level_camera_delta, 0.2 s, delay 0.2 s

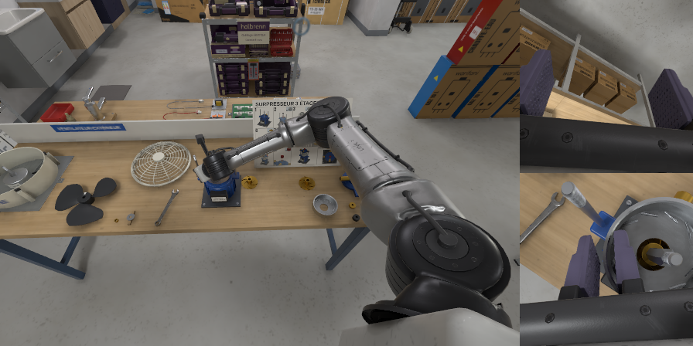R -197 625 497, -45 75 49, 74 0 67, 18. L -462 216 -50, 0 100 3, 88 -1 48, 94. Base. Head -62 52. Camera 805, 0 79 61, 100 0 0

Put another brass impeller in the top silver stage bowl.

R505490495500502500505 L500500500 B500500500
